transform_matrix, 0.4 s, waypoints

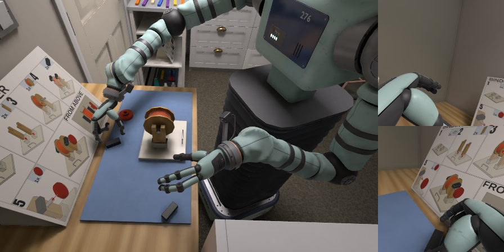R 611 -38 47, -10 61 -79, 99 16 0, 40, tips 12 3 104, 12 75 105, 5 36 62. L 485 203 169, 85 -40 -34, -52 -74 -43, 81, tips 13 10 103, 18 -89 104, 3 -89 105. Base. Camera 540 411 548, -26 -61 -75, -93 36 4
right matrix: -0.123 0.988 -0.098 0.611 0.776 0.157 0.611 -0.038 0.619 0.000 -0.785 0.047; gripper: 0.040; thumb: 0.012 0.003 0.104; index: 0.012 0.075 0.105; middle: 0.005 0.036 0.062
left matrix: 0.079 -0.524 0.848 0.485 -0.544 -0.736 -0.403 0.203 0.835 -0.430 -0.343 0.169; gripper: 0.081; thumb: 0.013 0.010 0.103; index: 0.018 -0.089 0.104; middle: 0.003 -0.089 0.105
base: 0.000 0.000 0.000

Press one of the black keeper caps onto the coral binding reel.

right matrix: -0.124 0.988 -0.097 0.612 0.776 0.157 0.610 -0.037 0.618 0.000 -0.786 0.040
left matrix: 0.078 -0.523 0.849 0.486 -0.544 -0.736 -0.403 0.203 0.835 -0.430 -0.343 0.169
